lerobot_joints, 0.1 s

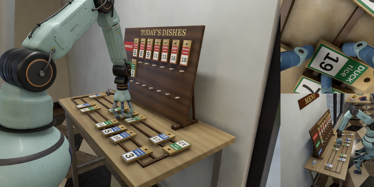R joints -24 38 110 -9 24 31, 397 195 776, 0 0 -100, 100 1 0, 48, tips 0 -29 145, 29 16 146, -29 15 146. Torso joints 253. Base. Camera -85 -668 1201, 54 79 -29, 82 -57 1
{"j1.pos": -24.1, "j2.pos": 37.9, "j3.pos": 110.1, "j4.pos": -8.7, "j5.pos": 24.1, "j6.pos": 31.1, "grip.pos": 33, "thumb_x.pos": 0.0, "thumb_y.pos": -29.2, "thumb_z.pos": 145.2, "index_x.pos": 29.2, "index_y.pos": 15.6, "index_z.pos": 145.6, "middle_x.pos": -29.3, "middle_y.pos": 15.2, "middle_z.pos": 145.7, "t1.pos": 252.8, "forward.pos": 0.0, "left.pos": 0.0, "turn_left.pos": 0.0}

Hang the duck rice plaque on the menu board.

{"j1.pos": -23.4, "j2.pos": 33.8, "j3.pos": 113.8, "j4.pos": -8.6, "j5.pos": 20.7, "j6.pos": 30.0, "grip.pos": 23, "thumb_x.pos": 0.0, "thumb_y.pos": -18.0, "thumb_z.pos": 141.2, "index_x.pos": 10.5, "index_y.pos": 6.8, "index_z.pos": 138.8, "middle_x.pos": -10.2, "middle_y.pos": 6.3, "middle_z.pos": 138.5, "t1.pos": 252.8, "forward.pos": 0.0, "left.pos": 0.0, "turn_left.pos": 0.0}
